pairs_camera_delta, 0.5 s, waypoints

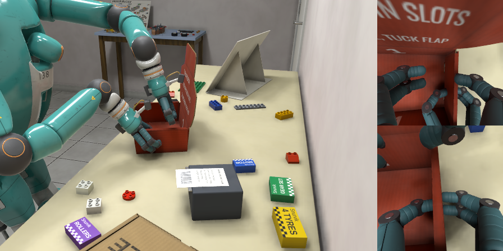R -92 60 1040, 67 66 36, 10 40 -91, 4, tips 0 -12 129, 12 9 129, -12 9 129. L -49 -10 1051, 34 90 28, 10 26 -96, 43, tips 0 31 129, 12 -29 130, -12 -29 131. Base. Camera 498, 1 -92 -40

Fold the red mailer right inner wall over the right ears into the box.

R: position x=-1 y=+2 z=+1 rotation rx=-2.0 ry=+0.0 rz=+0.0 grip=-4 thumb thumb_x=+0 thumb_y=+13 thumb_z=-8 index index_x=+0 index_y=-13 index_z=-8 middle middle_x=+0 middle_y=-10 middle_z=-6 | L: position x=+2 y=+5 z=+3 rotation rx=+0.0 ry=-0.5 rz=-0.2 grip=+1 thumb thumb_x=+0 thumb_y=+0 thumb_z=+1 index index_x=+0 index_y=-1 index_z=+1 middle middle_x=+0 middle_y=+0 middle_z=+0 | base forward=+0 left=+0 turn_left=+0.0
